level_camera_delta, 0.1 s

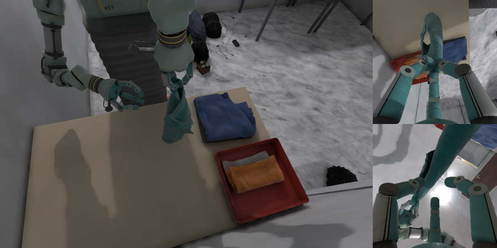R -151 587 381, 94 11 -33, 33 0 94, 40, tips 0 -28 147, 24 14 147, -24 14 147. L -10 418 338, 4 100 3, -47 -1 88, 0, tips 0 8 148, 3 -7 146, -7 -6 148. Base. Camera 897, 4 90 44, 100 -5 0

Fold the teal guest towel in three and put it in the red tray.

R500500500500500500501t500500500i500500500m500500500 L500500500500495501539t500471480i471522471m534522469 B500500500
